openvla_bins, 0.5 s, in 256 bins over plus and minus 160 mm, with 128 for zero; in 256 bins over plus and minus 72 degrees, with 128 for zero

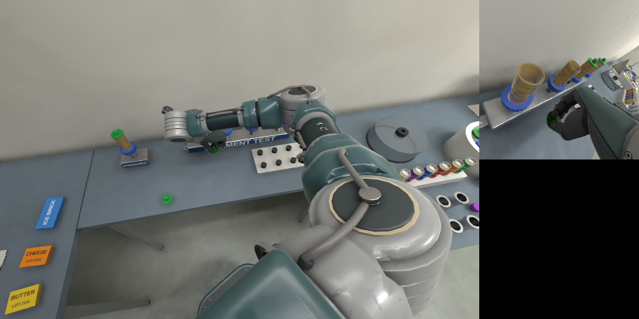R -98 -49 762, -1 54 84, 75 -56 36, 6, tips 15 35 124, 23 54 125, 6 58 125, -10 41 62, -21 39 56. Base. Head -38 58. Camera 709, 0 -53 -85

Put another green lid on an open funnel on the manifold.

140 63 74 128 124 122 0 129 131 127 128 127 128 128 126 127 128 128 126 128 129 125 128 128 128 128 128
